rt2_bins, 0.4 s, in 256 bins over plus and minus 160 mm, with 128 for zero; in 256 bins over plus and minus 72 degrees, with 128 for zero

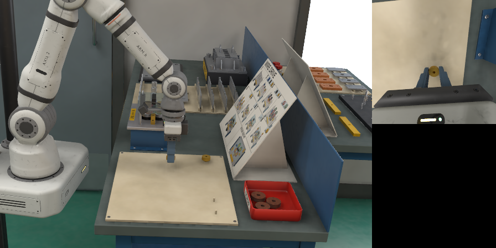R 467 39 37, 0 -1 -100, -17 99 -1, 25. Base. Camera 641 -1261 685, -10 92 -38, 99 13 6

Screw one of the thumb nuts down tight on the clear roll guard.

0 117 150 193 128 128 160 255 128 128 128
